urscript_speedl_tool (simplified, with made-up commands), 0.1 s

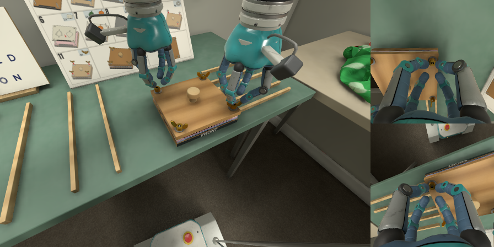R 106 196 242, 1 100 0, -78 1 62, 20, tips 0 -16 123, 16 0 123, 0 17 123, -17 0 123. L -67 197 301, 0 100 0, -94 0 33, 20, tips 0 16 123, 17 0 123, 0 -17 123, -17 0 123. Base. Head -20 50. Camera 1076, 0 77 64, 100 0 0

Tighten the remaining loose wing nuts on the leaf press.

right: speedl(in_tool([0.015, -0.012, 0.089, 0.00, 0.00, 0.36]), a=5)
right: rq_move(241)
right: set_thumb([0.000, 0.060, -0.040])
right: set_index([-0.100, 0.000, -0.060])
right: set_middle([0.000, -0.100, -0.060])
right: set_ring([0.100, 0.000, -0.060])
left: speedl(in_tool([0.015, 0.004, 0.081, 0.00, 0.00, 0.28]), a=5)
left: rq_move(242)
left: set_thumb([0.000, -0.060, -0.040])
left: set_index([-0.100, 0.000, -0.060])
left: set_middle([0.000, 0.100, -0.060])
left: set_ring([0.110, 0.000, -0.060])
set_base([0.000, 0.000, 0.00])
set_head([0.00, 0.00])
